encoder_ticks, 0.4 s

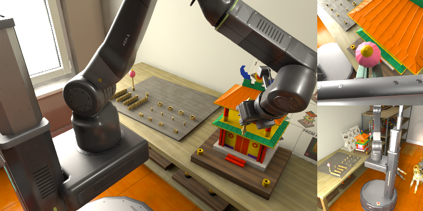R joints 62 42 80 35 81 -129, 335 -364 235, 37 51 -77, 81 -59 0, 6. Torso joints 416. Base. Camera -261 -605 651, 61 61 -52, 70 -72 -2
2755,2524,2953,2448,2965,578,6,416,0,0,2048

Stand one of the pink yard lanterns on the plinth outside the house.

2793,2667,2814,2454,2966,572,0,416,0,0,2048
